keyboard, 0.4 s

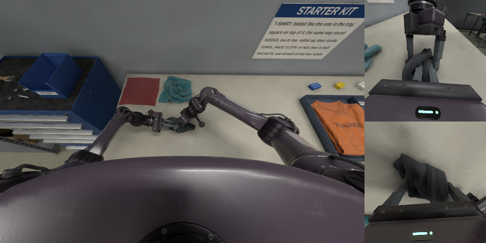R -4 683 333, -38 93 -1, -64 -27 -72, 110. L -55 667 318, 94 34 1, 0 2 -100, 13. Base. Head 0 63. Camera 714, 0 89 45, 100 0 0

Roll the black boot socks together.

R> x1 L> a2 r2 z2
